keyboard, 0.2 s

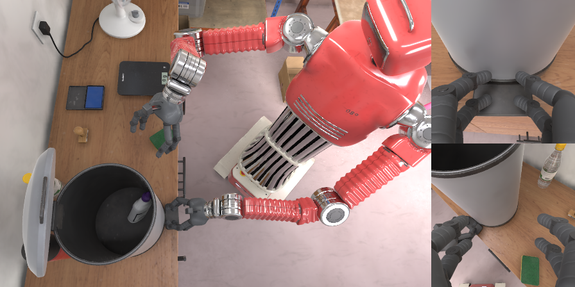R -104 742 269, -41 75 -51, -72 7 69, 90, tips 18 -53 147, 18 53 147, -18 53 147, -18 -53 146. L -47 1022 83, -83 55 -8, -9 0 100, 30, tips 18 23 147, 18 -23 147, -18 -23 147, -18 23 147. Camera 1065, 10 94 33, 99 -11 0

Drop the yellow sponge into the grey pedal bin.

R> d8 f37 w30 i1 e1 l1
